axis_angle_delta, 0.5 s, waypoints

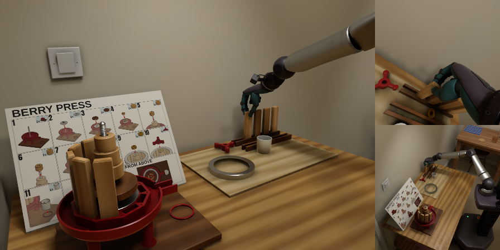R 693 -404 135, 17 -5 -98, 93 -31 18, 8, tips 16 36 124, 23 59 125, 6 58 125, -10 40 64, -21 39 58. Base. Camera 187 526 402, 64 -71 -29, -75 -66 -3

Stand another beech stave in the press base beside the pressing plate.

position: 0.1 1.4 4.0; rotation: -0.08 -0.28 0.96 0.5; gripper: 0.0; thumb: 0.2 2.0 -0.8; index: -0.2 -0.8 -0.4; middle: -0.1 -1.1 -0.5; ring: 0.0 0.0 -0.6; little: 0.1 0.1 -0.5
base: 0.0 0.0 0.0
